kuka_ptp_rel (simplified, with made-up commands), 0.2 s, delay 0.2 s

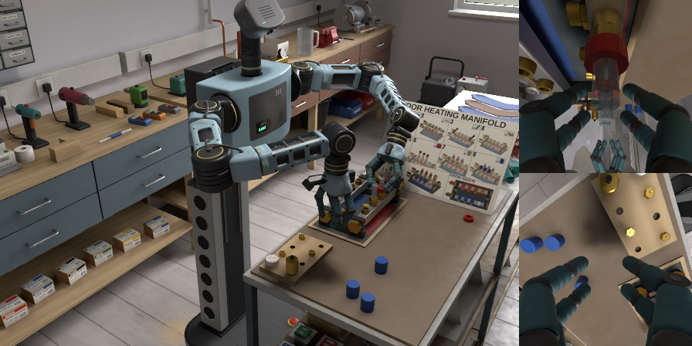R joints 86 51 -80 106 -91 97 85, 464 -198 174, 0 0 -100, -87 50 0, 37, tips 19 -27 131, 19 27 131, -19 26 131, -19 -26 131. L joints 81 61 -93 108 -64 54 34, 451 118 121, 0 -65 -76, 100 0 0, 37, tips 19 27 131, 19 -27 131, -19 -26 131, -19 26 131. Torso joints 738. Base. Camera 996 -1211 889, -54 71 -46, 80 60 -2

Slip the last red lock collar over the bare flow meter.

R: GRIP(37.4)
L: PTP_REL {A1 4.65, A2 -0.81, A3 0.89, A4 -1.41, A5 -1.15, A6 4.22, A7 9.12}
L: GRIP(41.0)
